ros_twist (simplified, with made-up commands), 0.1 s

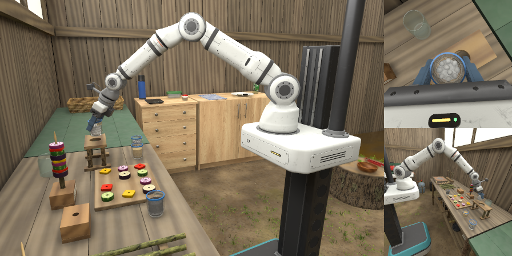R 708 -413 186, 45 -28 -85, -54 -84 0, 56. Base. Camera 798 739 483, -42 -86 -27, -90 44 0

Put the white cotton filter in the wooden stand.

twist: {linear: {x: 0.010, y: -0.114, z: -0.007}, angular: {x: -0.01, y: -0.01, z: -0.03}}
gripper: {position: 0.050}
cmd_vel: {linear: {x: 0.000, y: 0.000}, angular: {z: 0.00}}
